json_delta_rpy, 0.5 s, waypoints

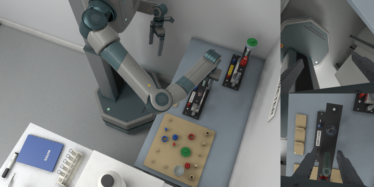R 578 -87 958, 0 0 -100, 100 0 0, 51. L 200 117 837, 3 -39 -92, 71 -64 29, 128. Base. Camera 635 -850 2309, -24 38 -89, 91 41 -6

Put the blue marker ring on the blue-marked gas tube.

{"right": {"position": {"x": -1.7, "y": -5.3, "z": 88.6}, "rotation": {"roll": 0.0, "pitch": -0.1, "yaw": -0.8}}, "base": {"forward": 0.0, "left": -0.1, "turn_left": 0.0}}
